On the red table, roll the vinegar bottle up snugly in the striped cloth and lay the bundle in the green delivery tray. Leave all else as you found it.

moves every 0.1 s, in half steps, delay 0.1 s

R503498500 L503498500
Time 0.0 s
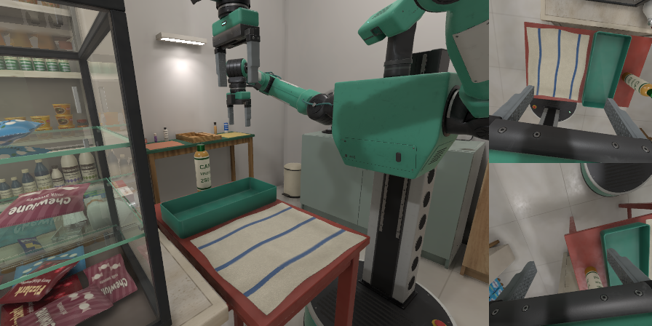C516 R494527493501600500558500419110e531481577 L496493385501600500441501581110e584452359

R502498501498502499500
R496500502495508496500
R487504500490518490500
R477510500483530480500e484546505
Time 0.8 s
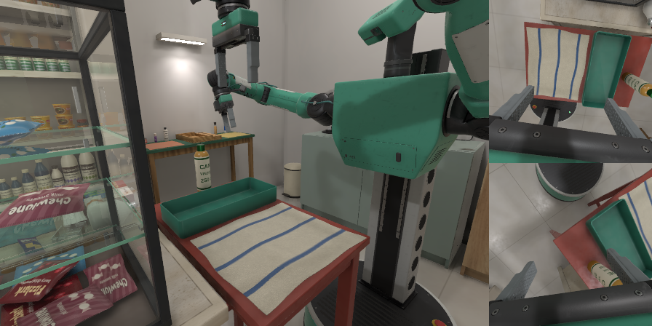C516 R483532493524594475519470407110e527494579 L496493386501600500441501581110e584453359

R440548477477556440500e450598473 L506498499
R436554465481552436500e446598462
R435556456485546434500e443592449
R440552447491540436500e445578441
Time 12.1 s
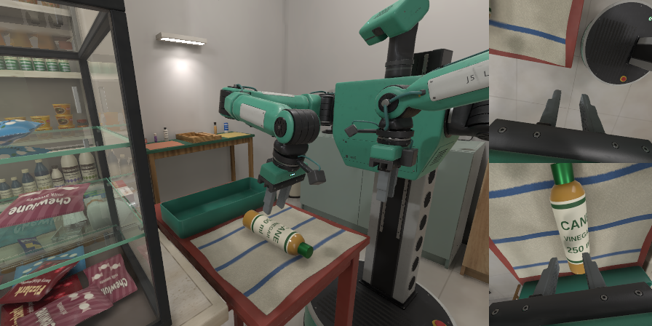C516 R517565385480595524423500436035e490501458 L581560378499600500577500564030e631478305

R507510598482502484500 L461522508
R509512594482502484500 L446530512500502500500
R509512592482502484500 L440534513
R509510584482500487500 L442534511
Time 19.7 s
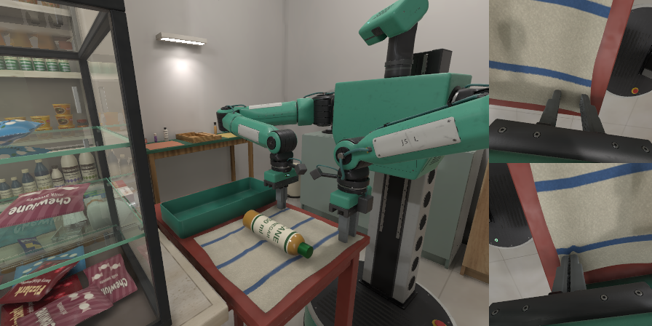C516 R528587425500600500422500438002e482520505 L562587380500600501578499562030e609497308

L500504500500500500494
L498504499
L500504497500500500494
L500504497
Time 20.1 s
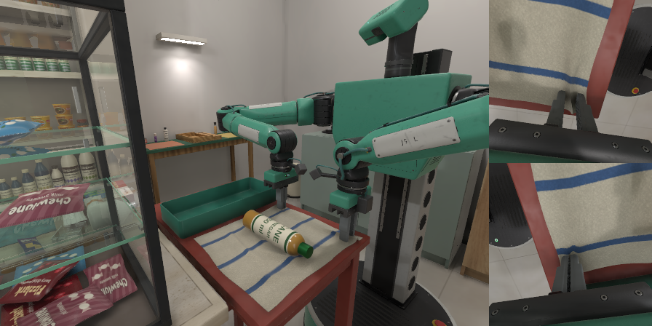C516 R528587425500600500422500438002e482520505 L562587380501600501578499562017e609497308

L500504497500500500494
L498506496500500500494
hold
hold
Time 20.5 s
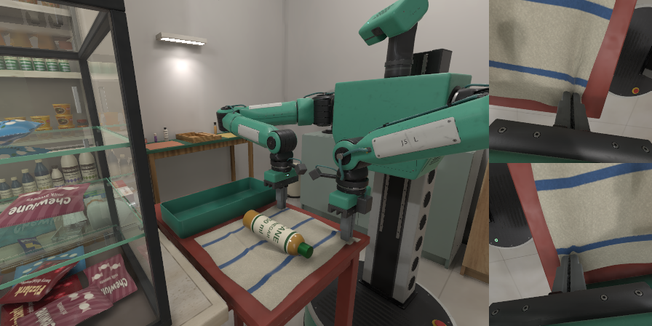C516 R528587425500600500422500438002e482520505 L561587379501600501578499562003e609497308

L501504498
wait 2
R505490504 L504492501
R510478507 L509482504498500503500
R518474513 L514478511
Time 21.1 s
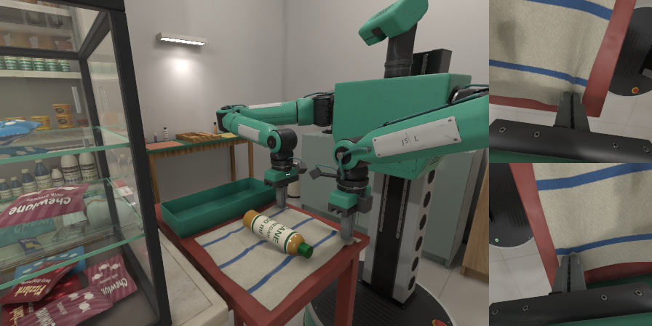C516 R528586425500600500422500438002e482520505 L562586379500600501578499562002e610497308

R526478519 L521478518
R526486522 L524484521
R526490522 L526490519
R529492522 L527494520
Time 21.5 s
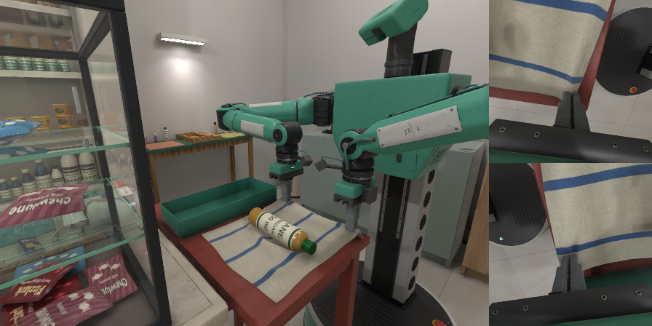C516 R533582429500600499422499438002e482518507 L566582383499600500578501562002e610494308

R529492522 L527494520
R526494519 L526494519
R519492514 L521492516
R508484503 L511488508e500488503
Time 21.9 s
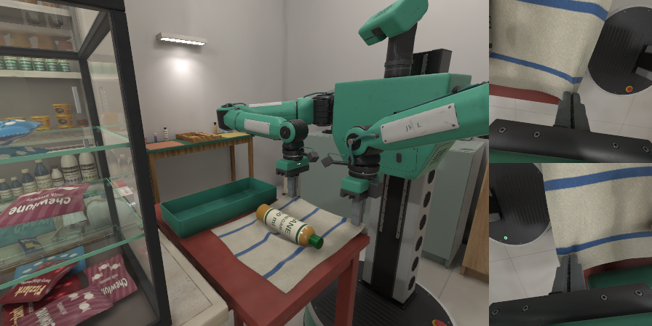C516 R538580433500600499422499438002e482518507 L571581387499600500578501562002e609493309

R493470492 L502480501
R479448482 L490464490
R468430473 L477448480
R456426465e501452496 L469440472
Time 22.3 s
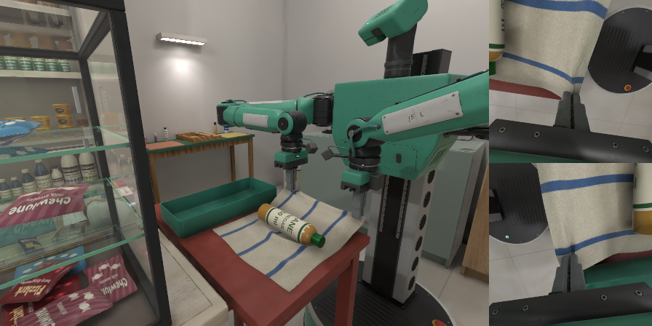C516 R535572431500600500422500438002e482514507 L570575386499600500578501562002e610490309

R449434459e500456493 L461438465
R441444453 L450442460
R433456449500498500500 L444450455
R427472447501500498500 L436464452501500498500e502494501
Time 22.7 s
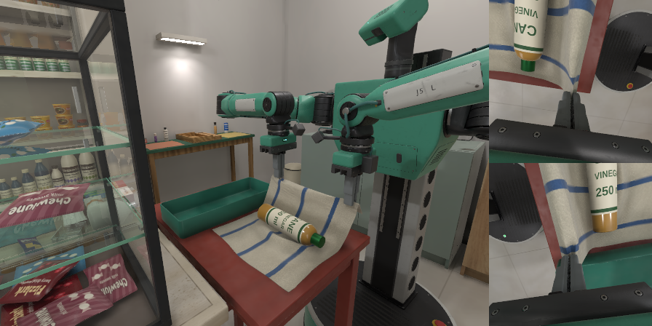C516 R523558421500600500422500438002e482505506 L560562378499600500578500562002e616484308

R425488446502500497500 L435478451502500497500e493498502
R425508446506500492500 L433494449505500494500
R431528448510500487500 L436512449507500490500
R441550453514500485500 L441530453510500487500
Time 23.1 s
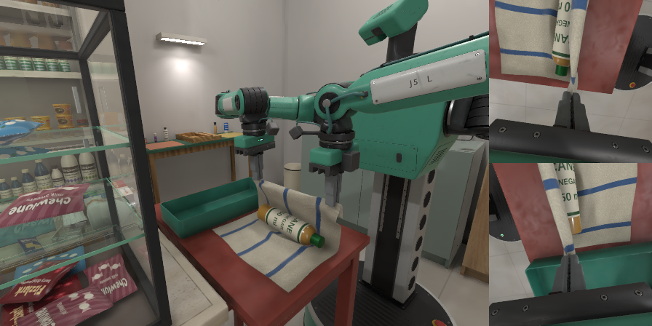C516 R506557409506600504422507438002e482505499 L545559367504600503578495562002e615484308

R453564462514500485500 L449544459511498486500
R468568476514500485500 L460554467514498485500e461546508
R482564487512500484500 L472558477515500484500
R494556495513500482500 L485554486513500482500
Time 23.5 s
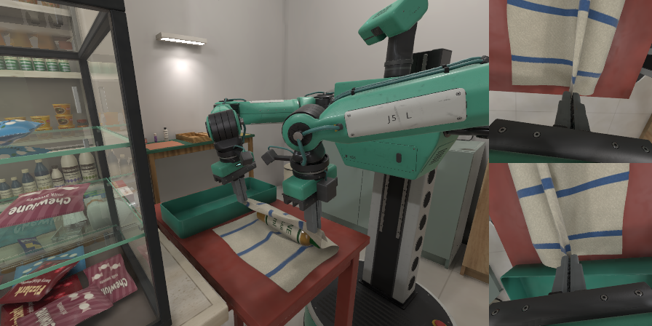C516 R497571401519597515424524440002e482513488 L534569358516598513576479561002e607494310

R502550501516500482500 L494548495513500482500
R511538508515500484500 L502540501514500485500
R519530514510498487500 L511534508514500485500
R524522518505500494500 L518524513508500489500
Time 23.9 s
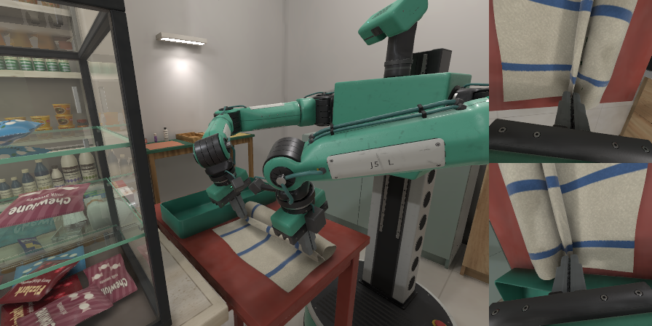C516 R498581402531592525428540443002e483520482 L533580358529593524572463558002e602504311

R523514520 L521516516
R520506517 L521508516501500498500e500500500
R518502513501500498516e499498504 L516502512501500498516e500500500
R508500506 L506500505e500504500
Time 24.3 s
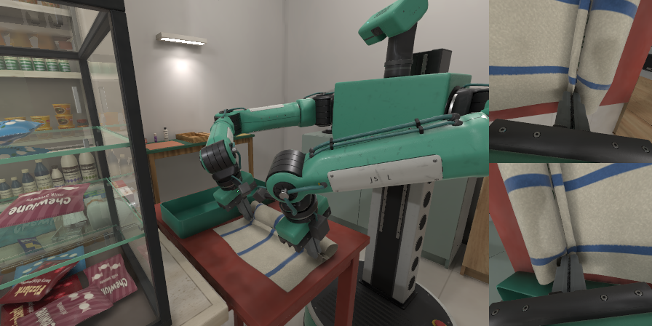C516 R502584405533591526429542443002e483523484 L537583361532591527571458557002e601507311

R500498500 L501500498
R497498498 L498498496
R497498498 L497498498
R498498499 L498498499
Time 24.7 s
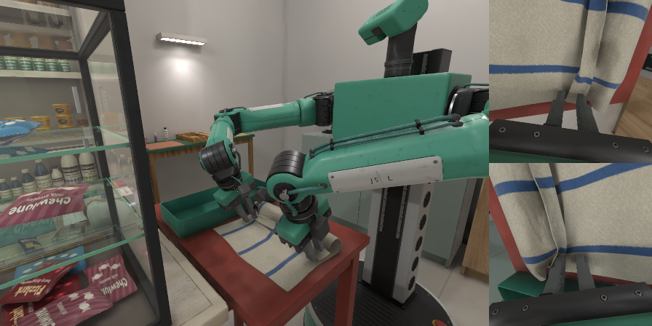C516 R502584405534590526429543444018e483522484 L536583360533591527571458557018e601507311

L500498500
hold
hold
hold
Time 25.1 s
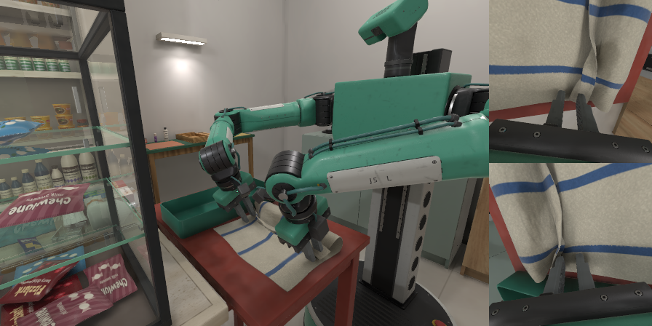C516 R502584405534590526429543444018e483522484 L536583360533591527571458557018e601507311

hold
R497488498 L498486496
R491472496499500502511 L494472491
R485454494 L493452482
R485440494 L497436478499500502540e504466501
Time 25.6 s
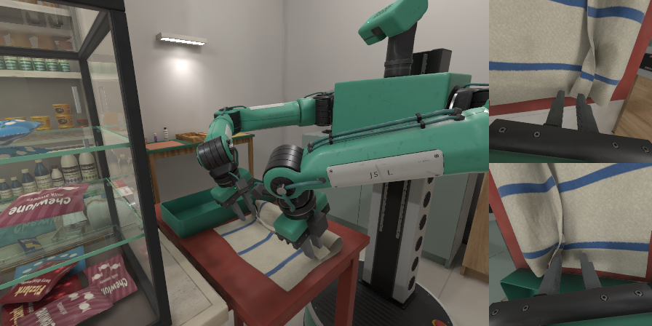C516 R500581405533591526429542444029e483520484 L535579359533591527571458557018e601506311

R499424492499498502500 L512424477499500502540
R523424490498498503500 L534420478498500503540
R555454484494500508500 L562436477494502508526
R581490476492500511500 L582458477490500513500e585466467
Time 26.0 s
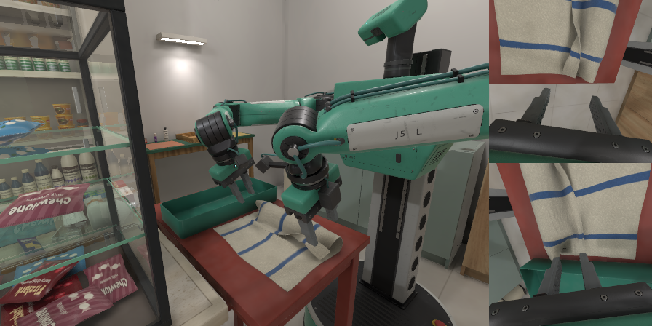C516 R501566402531592525428540443029e483514483 L539563353530592525572461558070e607498309

R592508471490500513500 L591470479486500515500
R592510471490500513500 L592474484486500515500
R586510475489500512500 L592478497488500516500
R577510478490500510500 L593480510486500515500
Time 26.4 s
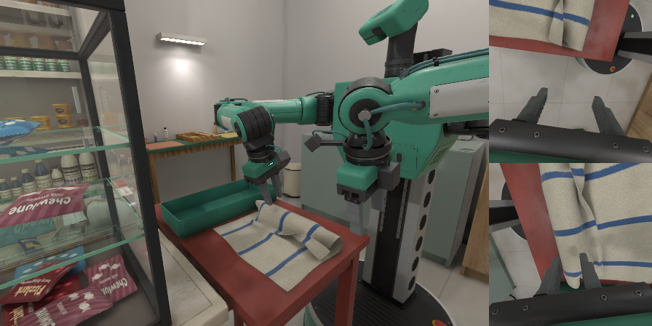C516 R521567396521596518425528440029e484513478 L559557349519597516576475561070e629491301

R556506485494502508500e507494470 L588482529486500515500e579486492
R534504491496502505500 L580486543486500515500e565484497
R517500498 L574490551486500515500e551488499
L565492549488500513500e538492499
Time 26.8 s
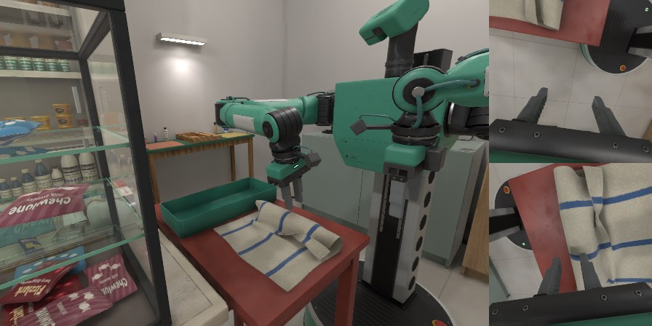C516 R532569393516598513423521439029e485512471 L578554355506600506578492563070e648488299

L548494536493500510500e523494502
L528496523496500505500
L513498512499500502500
hold
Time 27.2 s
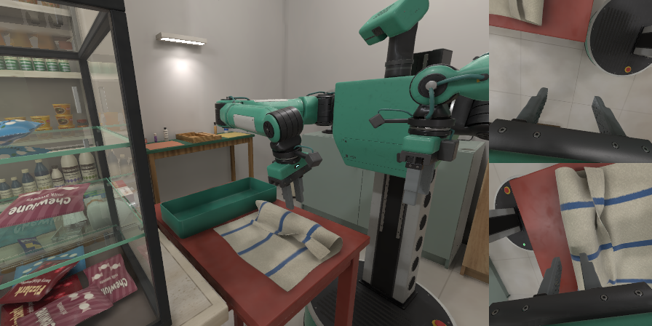C516 R532569393516598513423521439029e485512471 L587553362499600500578500563070e655486299

hold
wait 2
L500498503
L499498504
hold
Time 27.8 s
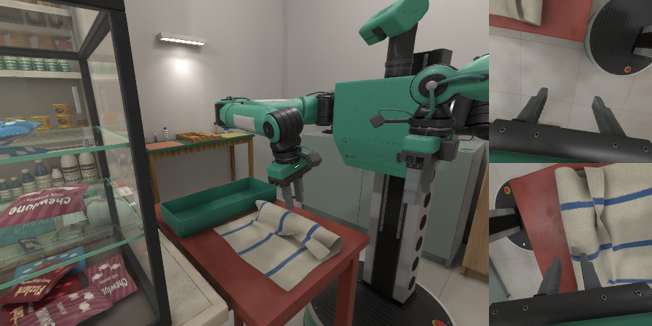C516 R532569393516598513423521439029e485512471 L588553362499600500578500563070e655486299

R499500504
hold
R500498503
R505498504
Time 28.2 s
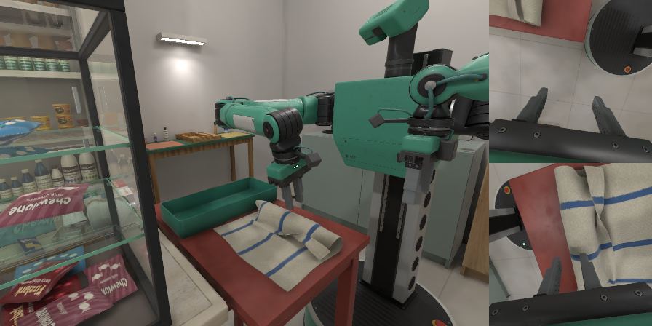C516 R532569393516598513423521439029e485512471 L587553362500600500578500563070e654486299

R513498510
R515504514
R510516510
R507524508
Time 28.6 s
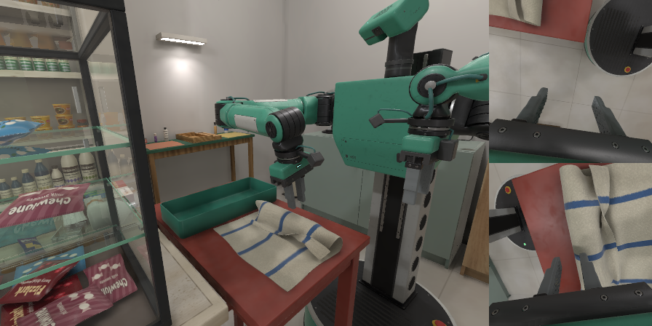C516 R534570394516598513423521439029e485512472 L587553362500600500578500563070e654486299

R504524505
R494516495
R479510484
R470510477
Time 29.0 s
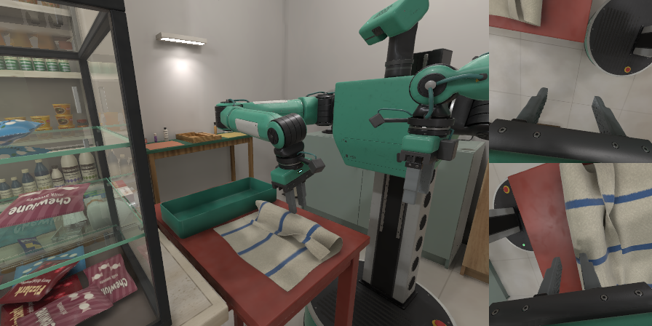C516 R534573395516598513423521439028e485514472 L587553363499600500578500563070e654486299

R465512476
R467512478
R468512479
R467514478
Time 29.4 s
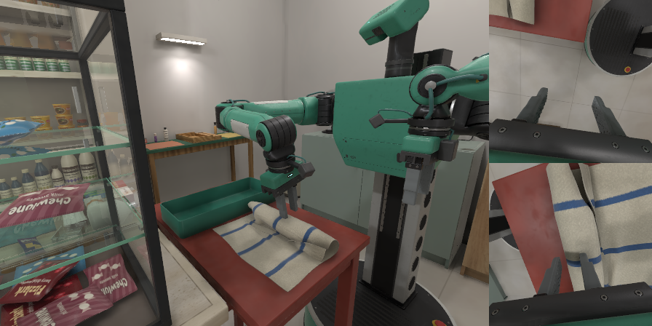C516 R527574389516598513423521439029e485515469 L587553362500600500578500563070e654486299

R467518478500500500500
R468514479
R468506479
R467510478
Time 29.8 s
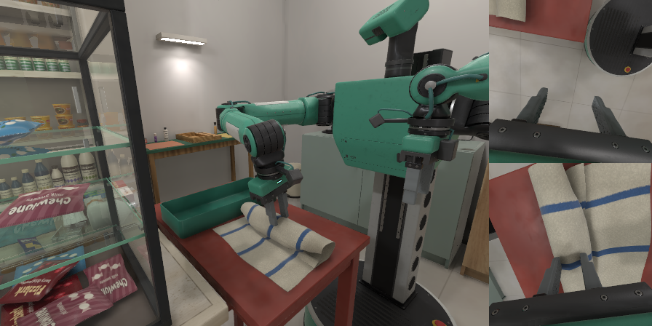C516 R520575383517598513424521439030e486516466 L587553363499600500578500563070e654486299

R467512478
R468514479
R470516480 L500498503
R470518483
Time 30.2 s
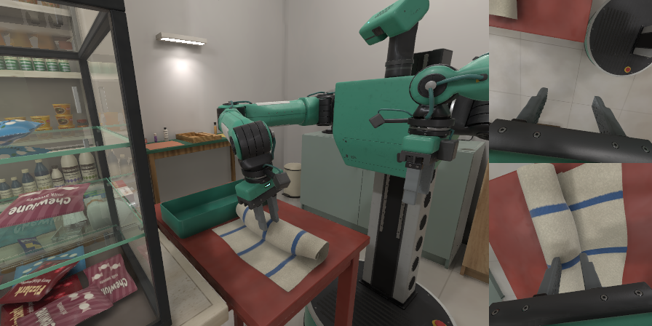C516 R513575377517598514424522439029e488516462 L587553362500600500578500563070e654486299

R472520481
R476514485
R486504495
R496490499
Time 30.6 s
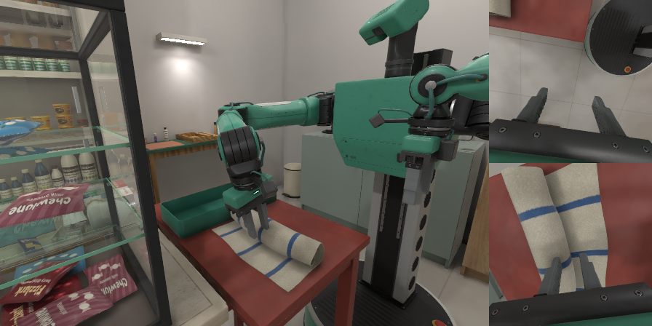C516 R507577373517598514423522439029e489517459 L587553362500600500578500563070e654486299

R496478499
R508470506
R529466524
R547470541
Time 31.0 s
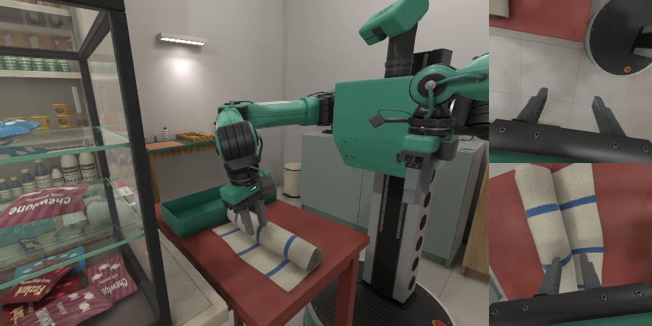C516 R507573373516598513423521439029e489515459 L587553362499600500578500563070e654486299

R558482549e490490530
R553492543e491494526
R536496529e494500518
R520498517e497500510
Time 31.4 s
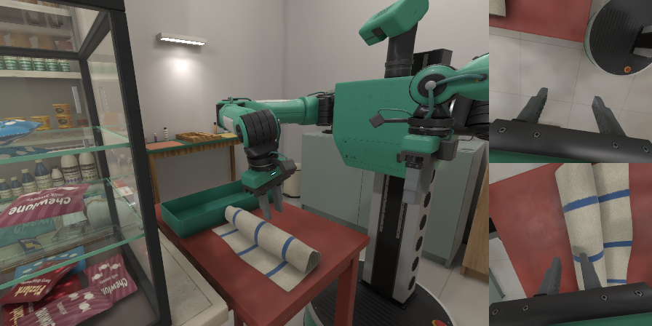C516 R518569382516598513423520439029e487512466 L587553363499600500578500563070e654486299

R508500509
hold
hold
hold
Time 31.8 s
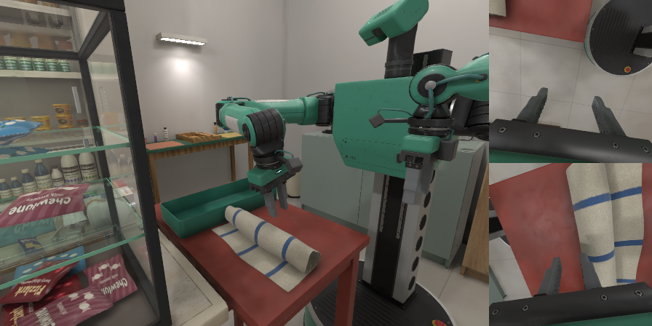C516 R520569384516598513423521439029e486512467 L587553362499600500578500563070e654487299

R494510495
R487522490
R491526496
R496522499
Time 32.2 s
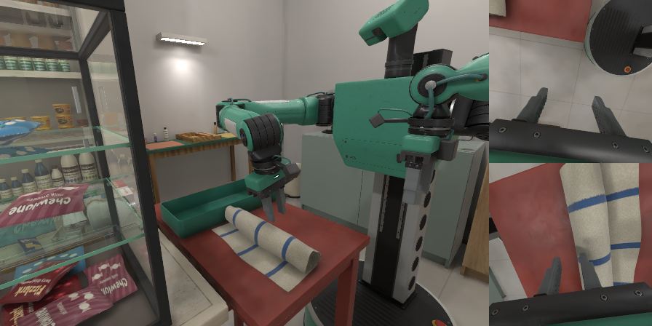C516 R518572382516598513423521439029e487513466 L587553362500600500578500563070e654487299

R486512492
R472508481
R464510475
R466514475
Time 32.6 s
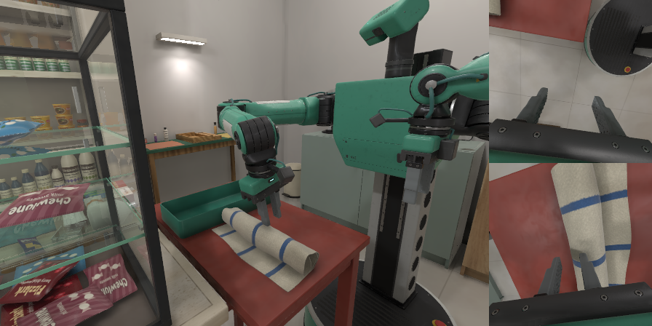C516 R514573379516598513423520439028e487514464 L588553363499600500578500563070e654487299

R468516479
R468518479
R468522479
R468524479
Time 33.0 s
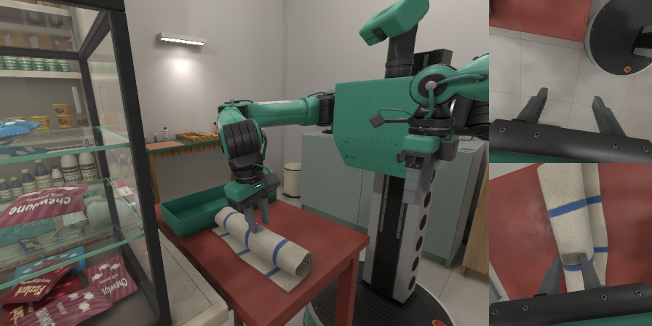C516 R507574373516598513423520439029e489515460 L588553363499600500578500563070e654487299

R468514479
R467510478
R465514476
R465516476
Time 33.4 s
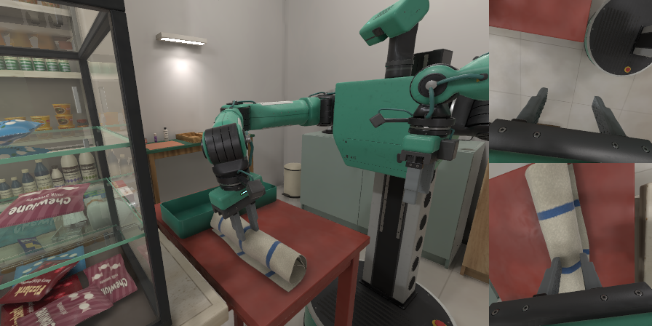C516 R500574367517598514424522439029e491516454 L588553363499600500578500563070e654487299

R465520476
R467520480
R480512490
R494502498
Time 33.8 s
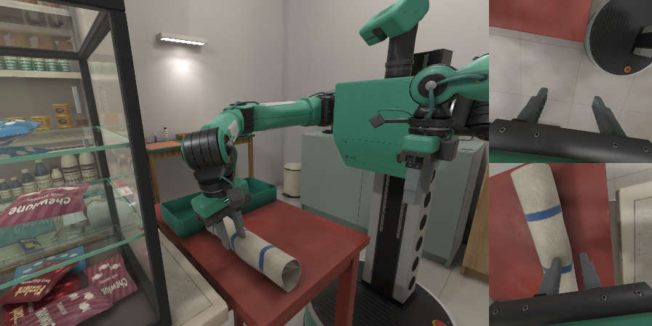C516 R493575361517598514424522439029e495516447 L587553362499600500578500563070e654487299

R497490500
R499480502
R516470515
R537466531
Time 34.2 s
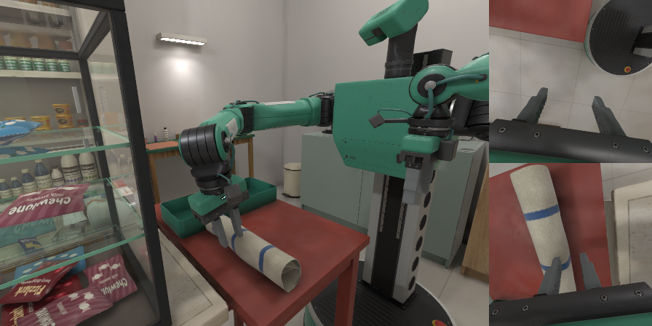C516 R493573361516598514423521439029e495515447 L587553362500600500578500563070e654487299

R549476542
R552492544
R541498536
R526498522
